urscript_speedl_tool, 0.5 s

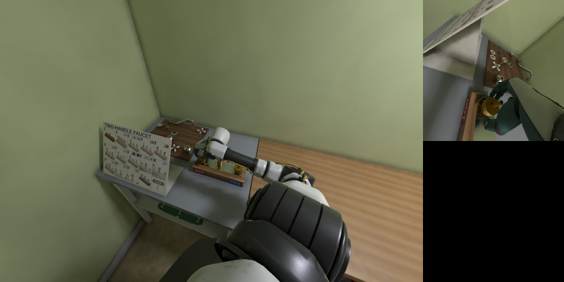R -51 589 512, 1 100 1, -75 0 66, 47, tips 15 16 124, 24 78 125, 6 78 126, -9 40 63, -22 39 57. Base. Head -48 42. Camera 689, 0 67 74, 100 0 0

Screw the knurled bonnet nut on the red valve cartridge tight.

speedl(in_tool([0.001, 0.001, 0.000, 0.00, 0.00, -1.45]), a=5)
rq_move(129)
set_thumb([0.000, 0.000, 0.000])
set_index([0.000, 0.000, 0.000])
set_middle([0.000, 0.000, 0.000])
set_ring([0.000, 0.000, 0.003])
set_little([0.000, 0.000, 0.000])
set_base([0.000, 0.000, 0.000])
set_head([0.00, 0.00])
